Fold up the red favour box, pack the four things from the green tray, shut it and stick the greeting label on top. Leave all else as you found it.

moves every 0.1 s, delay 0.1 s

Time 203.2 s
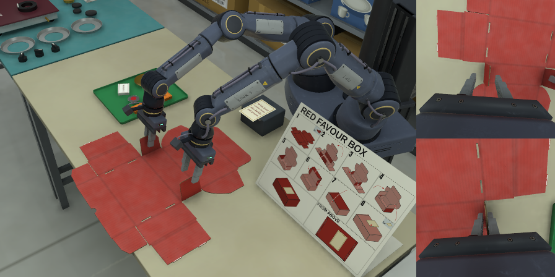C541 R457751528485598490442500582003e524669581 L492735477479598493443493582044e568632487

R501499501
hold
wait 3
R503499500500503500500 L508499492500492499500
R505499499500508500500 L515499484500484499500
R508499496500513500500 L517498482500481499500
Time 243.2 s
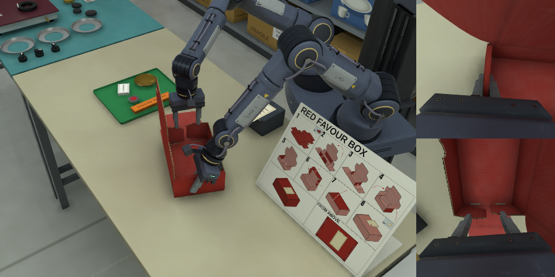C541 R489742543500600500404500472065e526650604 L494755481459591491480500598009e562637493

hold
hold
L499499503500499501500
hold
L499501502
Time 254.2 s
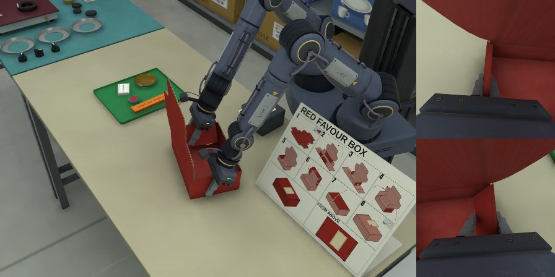C541 R491753536460591489474500597044e549634567 L505758480460591489474500596009e564634495

R498504509
R499502507
hold
hold
R501500500
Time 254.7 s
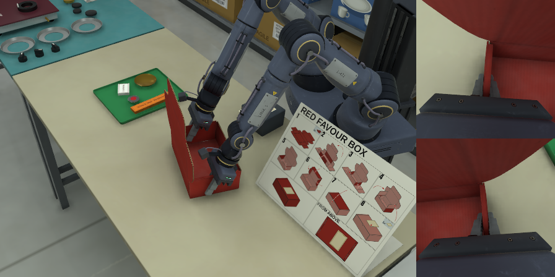C541 R490755539460591489474500597011e548634568 L505758481460591490474500597009e564635495

R501500500500500501497
R501500500500500501497
hold
hold
R501500499500501500500
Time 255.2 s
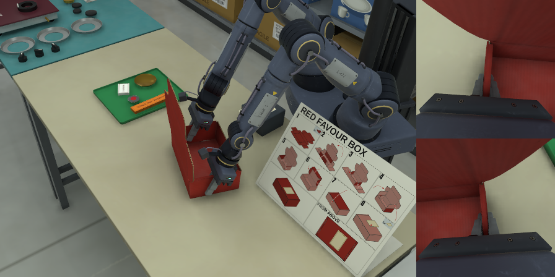C541 R490755539459591489474500596010e549634567 L505758481460591490474500597009e564634495

hold
hold
hold
hold
hold
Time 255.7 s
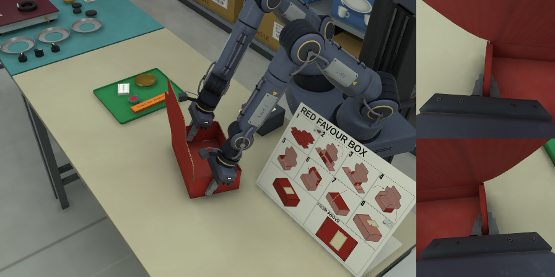C541 R490755539459591489474500597009e549634567 L505758481460591490474500597009e564635495

hold
hold
R499503499500500500500
R498506499500499500500
R499508500 L500503500
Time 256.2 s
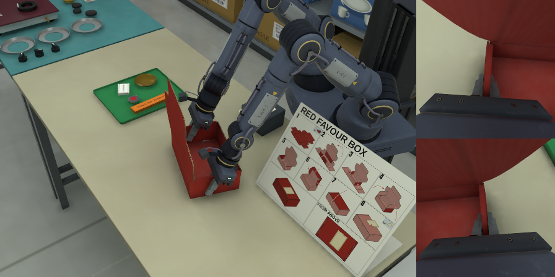C541 R490755539459591489473500596009e548635567 L505758480460591490474500597009e564635495

R499510500 L500504500499499502500
R500511500 L500506500
R500511500 L500508499
R500512500
R500514500
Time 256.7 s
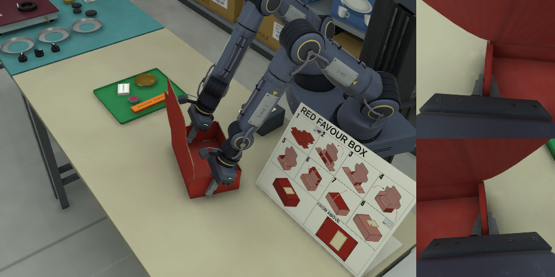C541 R489757539459591489473500596009e547637566 L505758480460591489474500596009e563635495

R500516500
R500517500
R500517500
R500517500
R500519500
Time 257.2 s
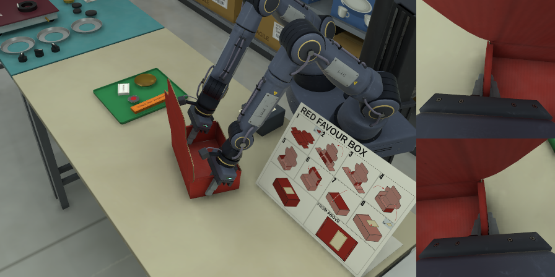C541 R489758539460591489473500596010e546638567 L505758480460591489473500596009e563635495

R499520500
hold
R499520500
hold
hold
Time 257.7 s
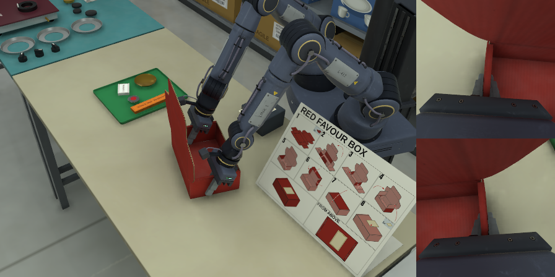C541 R490758539461591489473500596009e545638567 L505758480460591489473500596009e563635495

R499520500
R499511500 L500500500
R499494500 L500485500
R498480505 L500474508
R499470515 L502473522
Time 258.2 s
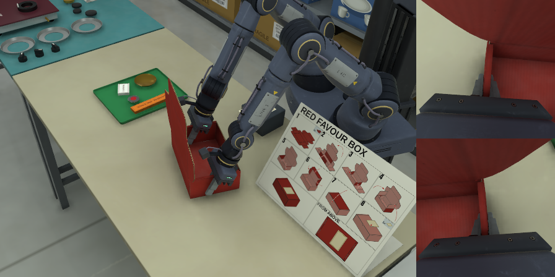C541 R489756539462592489473501596010e547634571 L505754480459590488473501596010e566631498

R502476526 L503482534
R502487533 L501492539
R501495536 L500498540501501499500
R501498538 L500500541
R502498540 L501500541
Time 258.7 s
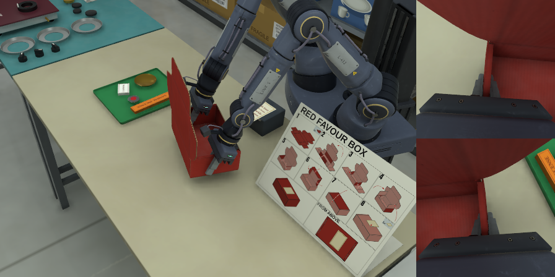C541 R490748556460591489473500596009e548626582 L506748497459590488473500596010e569627515

R502499540 L502501540
R502499530 L502501530
R501499515 L501501514
hold
hold
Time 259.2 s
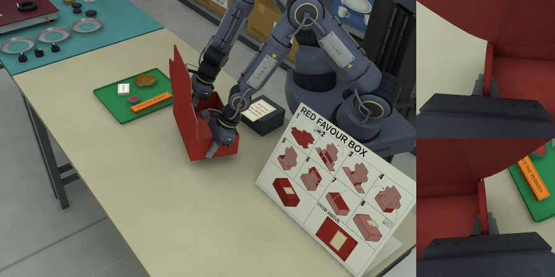C541 R490748571460591489473500596009e547625589 L506748512459590489474500596009e570628525

hold
B500497502
B500490510
B501479521
B501467531
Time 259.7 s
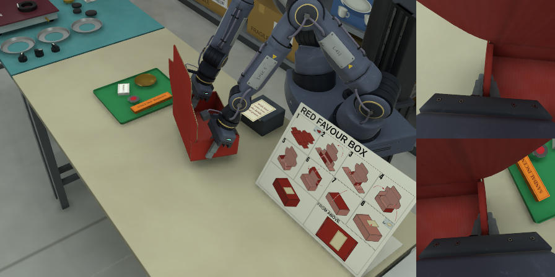C541 R489748570460591488471499596009e545625590 L506748512459590488472499596009e570628528

B501457541
B502449549
B503443555
B504439559
B504435563
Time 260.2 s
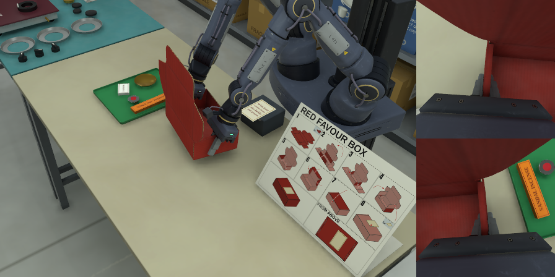C541 R481748570463591482455500589009e531625601 L508748516462590481455499589009e567628543

B504435563
B504435563
B503439558
B502445552
B502451547
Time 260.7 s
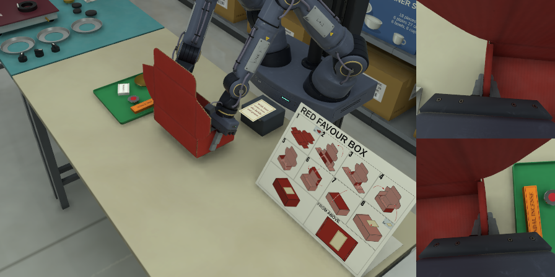C541 R469748568468591473436500576009e512625609 L508748521467591473436500577009e560628561

B502461538
B501470529
B500481519
B500492508
hold
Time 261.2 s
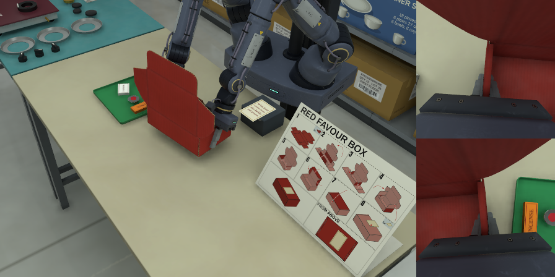C541 R464748566471591470427500569009e504625610 L508748523470590469428500569009e557628568

hold
hold
hold
R499513500 L500513500
R498525499 L500525499
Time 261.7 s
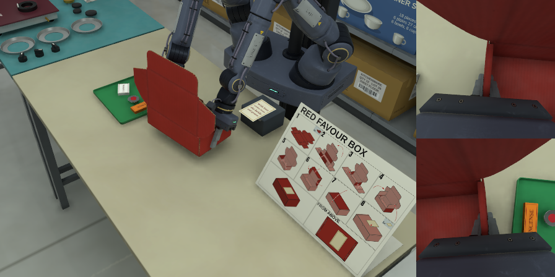C541 R464749565471591470427500569009e504626609 L508749523470590469428500569009e555629567

R497522499 L500523498
R499511500499500501515 L501512499500500500515
R501503501 L503504501
R501500501
L502501500500500499500
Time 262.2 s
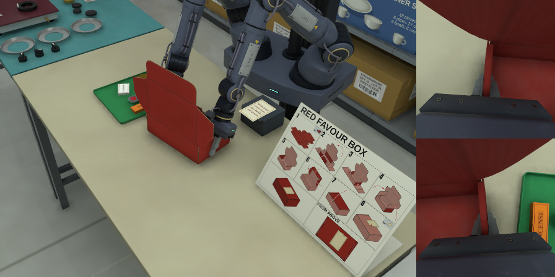C541 R464757565472591469427500568009e504631603 L508757523470590469427499569010e551634566

hold
hold
hold
hold
hold
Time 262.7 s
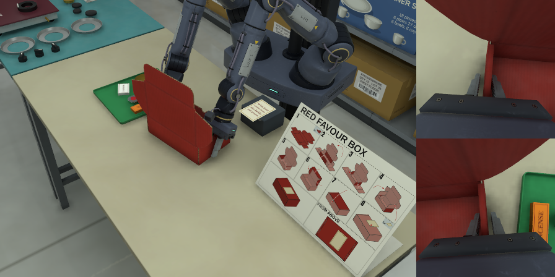C541 R464757565471591469427500568024e505632602 L508757523471591469427500569024e551634566

hold
L502499500
L503499500
hold
hold
hold
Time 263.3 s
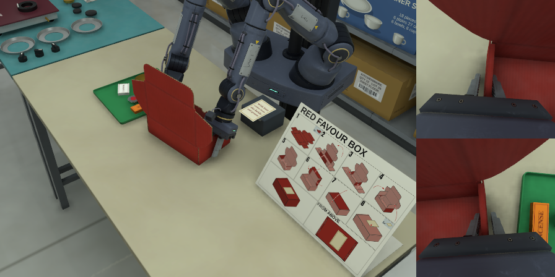C541 R464757565471591469427500568024e505632602 L509757523471591469427500569024e552634566

R501470501500500500540 L501472500
R500443503501498499540 L502445500
R496445514503488499540e468472580 L507441498503500499500
R490462523506478498540e463490577 L512452494506501498500
R486475528508471497537e464502570 L518459486511501497500
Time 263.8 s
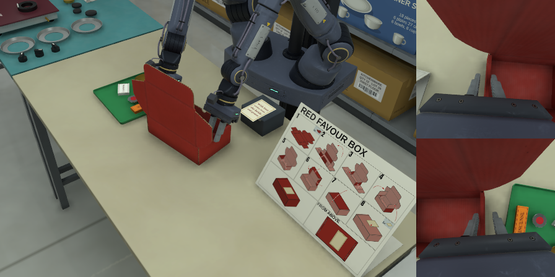C541 R462737570478592469417498555046e495620632 L511735521472592473428498569024e568619565

R486488531509466497500 L529467480516502495500
R484497534510463497500 L539472473520502493500
R480503535511460498500 L545474470524503492500
R476508534511459500500 L543477473524503493500
R472511530511459502500 L526486484515502496500
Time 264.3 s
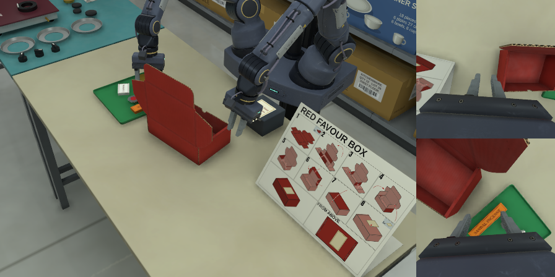C541 R451735588500598480401497489068e480629654 L531719508484598510430481568024e590617543

R468513529512457503500 L510494494
R466514527512457504500
R469513522510462505500
R481507513506477504500
R495501504
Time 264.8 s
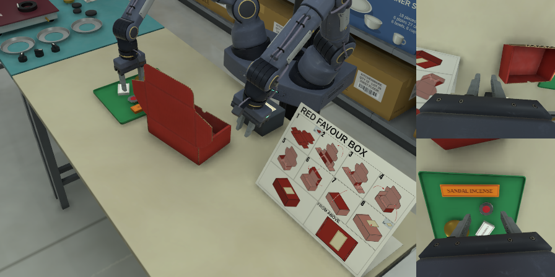C541 R435742600501600500430500428068e472639654 L533718506485598515430479568024e591618541

hold
R502499500500500500500
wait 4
L501500500
hold
L502500500
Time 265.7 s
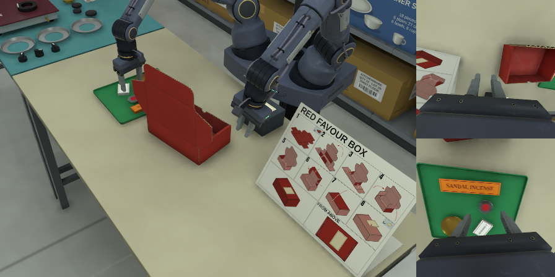C541 R435742600500600500431500428068e472639654 L533718506485598515430479568024e591618541

L502500501
hold
R501499500500500500494
R501507500
R501521501
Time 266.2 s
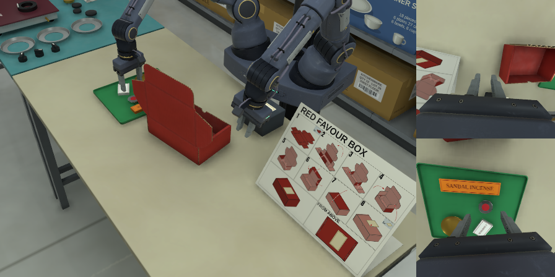C541 R435743600500600500431500428068e472640654 L533718506485598515430479568024e591618541

R501531501
R501533501
R501527501
R501517500
R501508500
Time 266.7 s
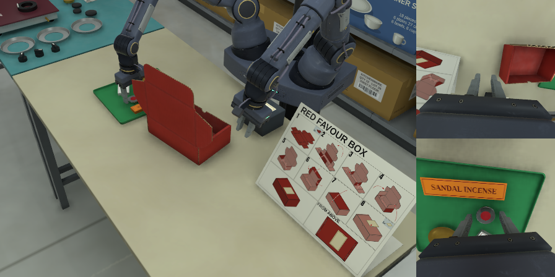C541 R435758601501600500431500428062e467648651 L533718506485598515430479568024e591618541

hold
hold
R501499501500500501478
hold
R502499500500500500500
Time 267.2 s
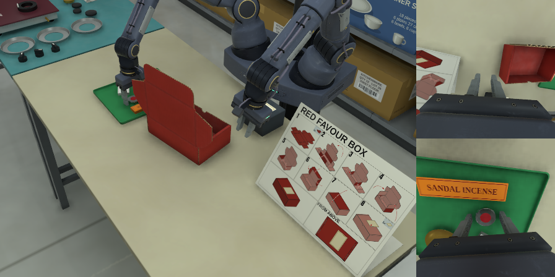C541 R435759601500600500431500428062e467648650 L533718506485598515430479568024e591618541

hold
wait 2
R501499500500500500493
hold
hold
R501470500
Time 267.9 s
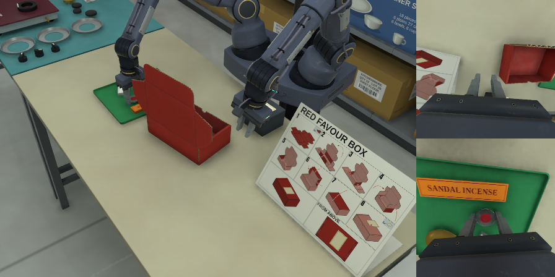C541 R436759601500600500431500428044e467648650 L533718506485598515430479568024e591618541

R504443498e516471513
R518441489
R534457478
R545473466
R550487459
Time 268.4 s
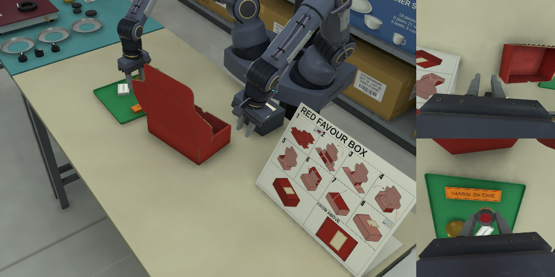C541 R445736594500600500431500428044e477633651 L533718506485598515430479568024e591618541

R549496455
R546500451
R544503448
R539503453
R526502470
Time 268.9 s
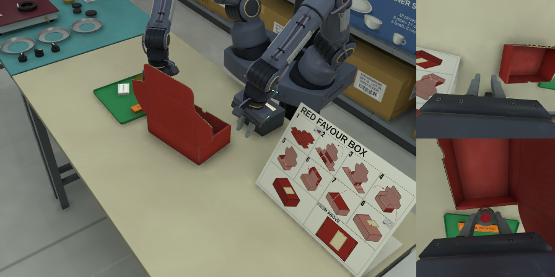C541 R470735567500600500431500428044e480634630 L533718506485598515430479568024e591618541

hold
hold
R500499502 L500499501
hold
hold
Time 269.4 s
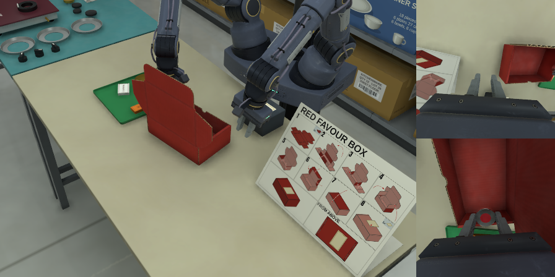C541 R474736562500600500431500428044e480635628 L533718506485598515430479568024e591618541

R500512500e494510496
R500525499
R500532500
R500530500
R501530501
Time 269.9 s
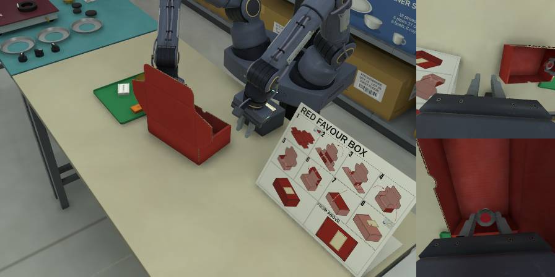C541 R474748562500600500431500428044e477642624 L533718506485598515430479568024e591618541

R501529501
R500522501
R500514501500499500510
R500507501500499500508
hold
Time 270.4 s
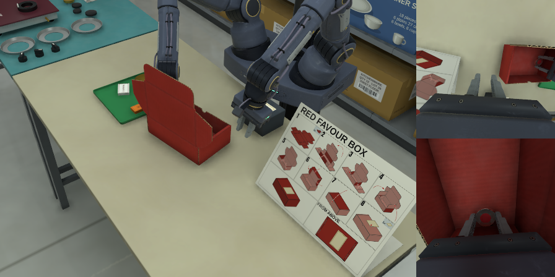C541 R474759562501600500431501427051e475648620 L533718506485598515430479568024e591618541

hold
hold
hold
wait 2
R501472501500501500515
R499446502
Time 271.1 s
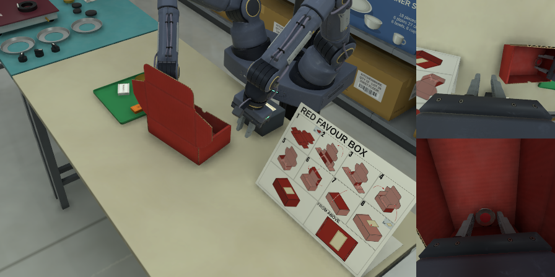C541 R474755562501600500431501428052e476645622 L533718506485598515430479568024e591618541

R492440512499504500500
R484450524498507499500
R472470537497511498500
R465488545497515497500
R461499550497517497500e494497541
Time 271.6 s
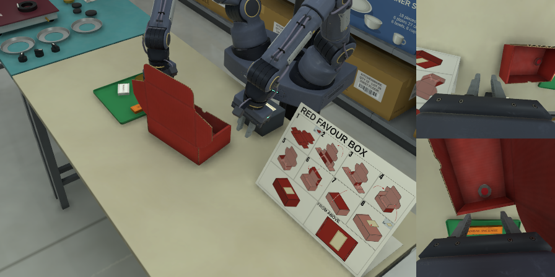C541 R462734576502600496420499440067e479632642 L533718506485598515430479568024e591618541

R460503549497517498500
R459506547497516498500
R458508545496516498500
R457510546496516499500
R457511546496516499500
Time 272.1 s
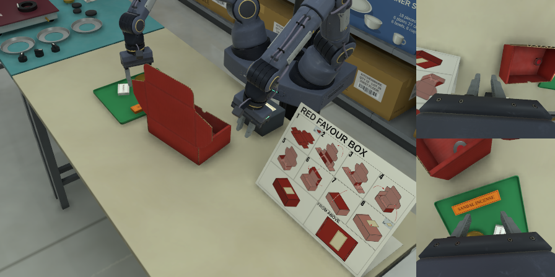C541 R439738602504599488405500468067e477634660 L533718506485598515430479568024e591618541

R458511544496516499500
R461510540497515499500
R477506525498509500500
R493501509
hold
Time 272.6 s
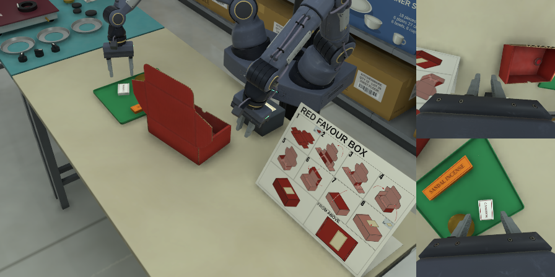C541 R423742619502598482401500488067e474639668 L533718506485598515430479568024e591618541

R502498499501500500500
hold
R501499500500500500500
R501502500500500500494
R501513500
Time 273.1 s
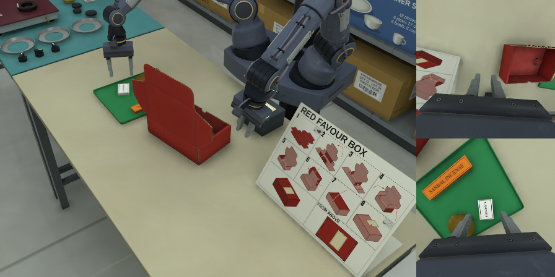C541 R423742619502598483401500488067e473639668 L533718506485598515430479568024e591618541

R501526500
R502533500
R502531500
R501522500
R501513500e495511501
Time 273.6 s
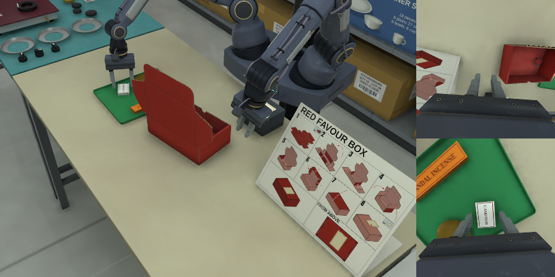C541 R424758619503599483401501488061e468648666 L533718506485598515430479568024e591618541

R501504500
hold
hold
R501499500500501501478
hold
R502499500500500500500
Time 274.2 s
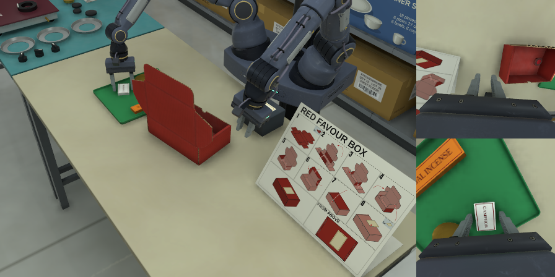C541 R423759619502599483401500489061e468649666 L533718506485598515430479568024e591618541

hold
hold
R501499500500500500492
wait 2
R502469500
R505441496500502500500
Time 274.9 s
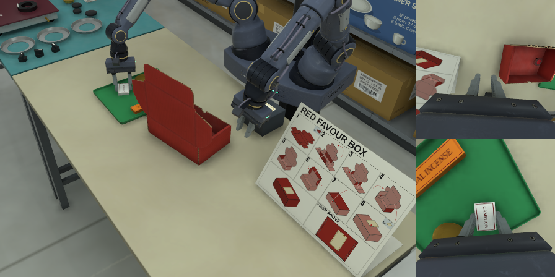C541 R424758619503599483401501489044e469646667 L533718506485598515430479568024e591618541

R519439482500507500500
R535458467500513500500
R544476456500517500500
R548489451500519500500
R550495448500520499500
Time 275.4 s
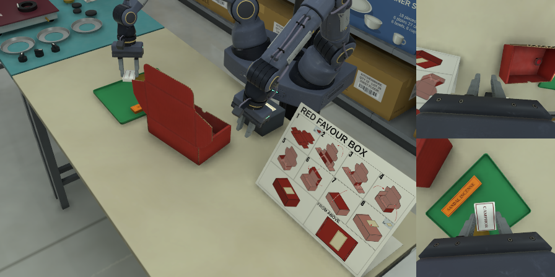C541 R439735603498599483400500510044e481628658 L533718506485598515430479568024e591618541

R548496449500520500500
R546498445499520500500
R542499442499520500500
R539501440500520500500e512503448
R537502441500520500500
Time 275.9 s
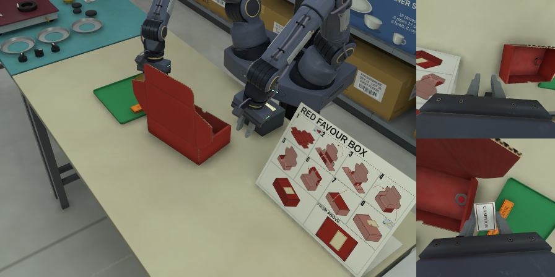C541 R462734573492598485411500545044e488624634 L533718506485598515430479568024e591618541

R538502439499520500500
R535501444499518500500
R521500467500511500500
R507500490
hold
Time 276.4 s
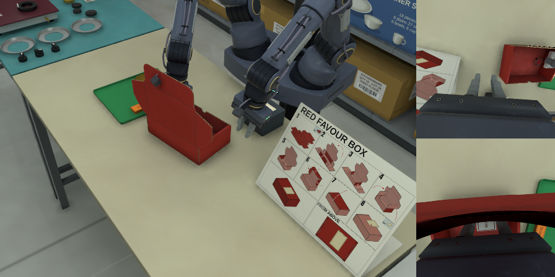C541 R478736546488599488428499569044e497628614 L533718506485598515430479568024e591618541

hold
hold
hold
hold
R500499502
hold
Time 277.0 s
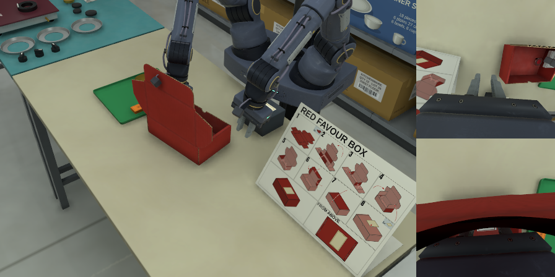C541 R477736547488599488427500569044e496628614 L533718506485598515430479568024e591618541

hold
hold
R501513500
R501526500
R500531500
R500529501
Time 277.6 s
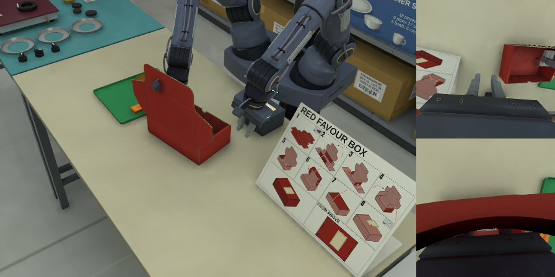C541 R478743547488599488427500569044e495632609 L533718506485598515430479568024e591618541

R500530501
R501529501
R501523501
R501515501499500500510
R500507501500500500508
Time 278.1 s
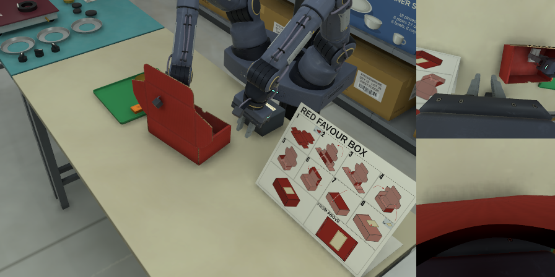C541 R478758547488599488427500569044e494640603 L533718506485598515430479568024e591618541

hold
hold
hold
hold
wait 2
R501471501499500500540
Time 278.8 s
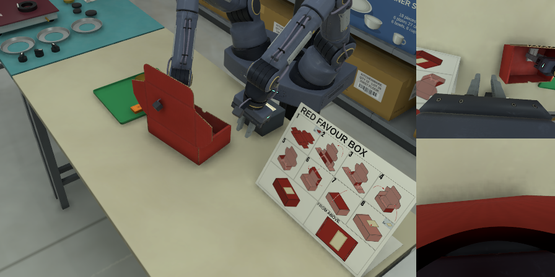C541 R477759547488599488427500569052e494640603 L533718506485598515430479568024e591618541

R500445503499501500540
R495438515500505500540e504465536
R489450530501510500540e503470538
R482469545500515500540e502474538
R479489556500519500535e501481534
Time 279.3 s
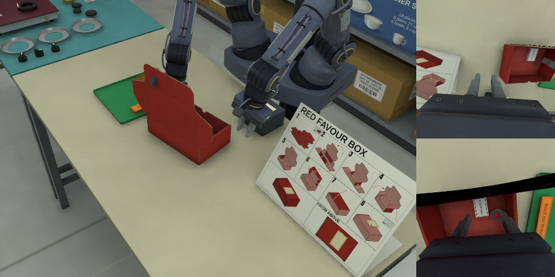C541 R474734555487598488435500576082e497623621 L533718506485598515430479568024e591618541

R476498563500521500500
R476500564501522500500
R476501562501522500500
R477503562500521500500
R477506561500521500500
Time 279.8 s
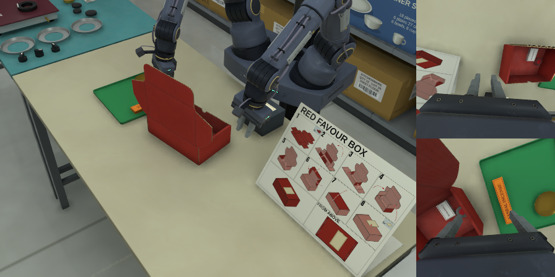C541 R461734588483598494469500595110e497616638 L533718506485598515430479568024e591618541

R476509563501521500500
R477510561501520500500
R477511561500521500500
R477511561500521500500
R479510555500519500500
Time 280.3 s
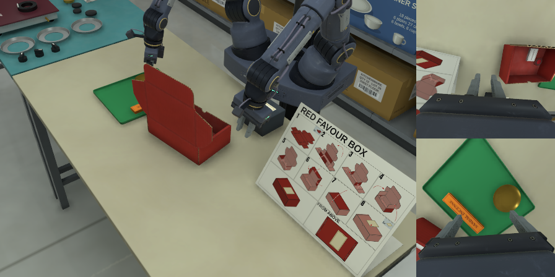C541 R448740622483599501509500600110e494617648 L533718506485598515430479568024e591618541

R487506535500512501500
hold
R501499501
hold
R501501500501501500500
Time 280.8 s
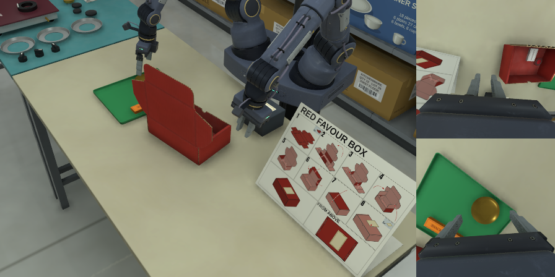C541 R444742635483598504523500597110e492618651 L533718506485598515430479568024e591618541

R501513499500505500500
R502526499500508500500
R502533500500507500500
R501532500500504500500
R501522500
